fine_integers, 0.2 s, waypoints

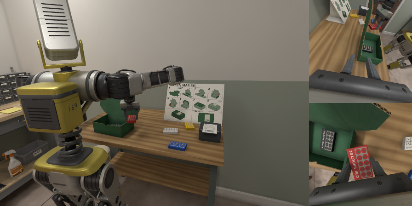R 360 -134 122, 16 4 -99, 27 -96 1, 54. L 530 203 210, -18 -79 -59, -97 22 1, 34. Base. Camera -550 -502 519, 93 22 -30, 22 -98 -5
36003,-13364,12203,-30853,-4265,-2552,5420,52996,20291,20979,14404,-17973,7198,3409,0,0,0

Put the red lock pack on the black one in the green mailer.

37768,-8562,12302,-31138,-1824,-2632,4896,53003,20280,20975,14399,-17966,7203,3409,0,1,0
